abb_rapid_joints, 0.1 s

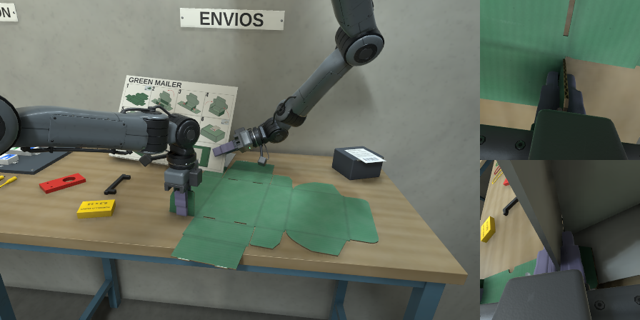R joints 25 48 -76 69 -8 39 62, 418 -195 64, 30 87 -39, 73 -47 -49, 7. L joints -5 12 -64 94 -1 -81 -61, 177 -24 18, 1 1 -100, -80 60 0, 7. Torso joints 689. Base. Camera -491 109 435, 85 -36 -38, -38 -92 3
T_ROB_R: MoveAbsJ [25.1,47.6,-76.4,69.3,-8.4,39.2,61.5], vmax, fine, tool0;
T_ROB_R: g_MoveTo 7.3;
T_ROB_L: MoveAbsJ [-5.0,12.5,-63.6,94.4,-1.5,-81.0,-61.3], vmax, fine, tool0;
T_ROB_L: g_MoveTo 6.6;
Set_torso [688.9];
Set_base [0.0,0.0,0.0];

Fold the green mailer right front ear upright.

T_ROB_R: MoveAbsJ [25.8,48.1,-76.9,68.5,-8.5,39.5,60.4], vmax, fine, tool0;
T_ROB_R: g_MoveTo 0.3;
T_ROB_L: MoveAbsJ [-6.2,12.2,-60.4,94.5,-3.2,-80.8,-63.2], vmax, fine, tool0;
T_ROB_L: g_MoveTo 0.2;
